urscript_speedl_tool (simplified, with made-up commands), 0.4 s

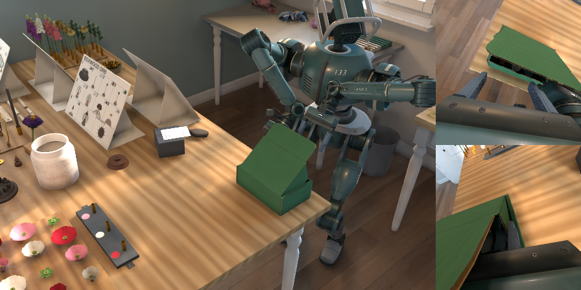R 172 1003 1385, -60 63 -48, -57 9 82, 2. L 335 921 1333, -40 84 -36, -74 -7 67, 88. Base. Camera 1109, 0 57 82, 100 0 0

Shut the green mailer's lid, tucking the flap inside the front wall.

right: speedl(in_tool([0.000, 0.000, 0.000, 0.00, 0.00, 0.00]), a=5)
right: rq_move(255)
left: speedl(in_tool([0.061, 0.011, -0.141, -0.22, -0.24, -0.41]), a=5)
left: rq_move(51)
set_base([0.000, 0.000, 0.000])
